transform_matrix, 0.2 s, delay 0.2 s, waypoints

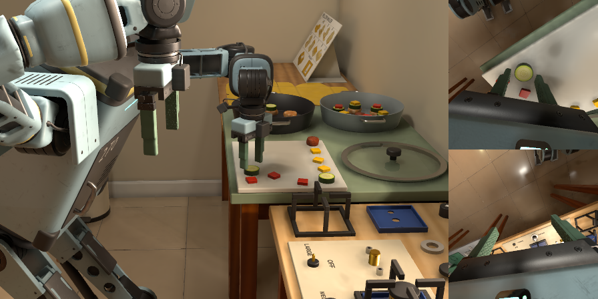R 339 -366 311, 0 0 -100, 0 100 0, 110. L 407 177 49, 0 0 -100, 51 86 0, 50. Base. Camera 606 -1213 629, -18 91 -36, 98 19 0
right matrix: -1.000 0.000 0.000 0.339 0.000 1.000 0.000 -0.366 0.000 0.000 -1.000 0.311; gripper: 0.110
left matrix: -0.863 0.505 -0.001 0.407 0.505 0.863 0.001 0.177 0.001 0.001 -1.000 0.049; gripper: 0.050
base: 0.000 0.000 0.000

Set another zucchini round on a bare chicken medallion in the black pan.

right matrix: -1.000 0.000 0.000 0.339 0.000 1.000 0.001 -0.365 0.000 0.001 -1.000 0.311
left matrix: -0.864 0.504 0.001 0.407 0.504 0.864 -0.003 0.177 -0.002 -0.002 -1.000 0.043
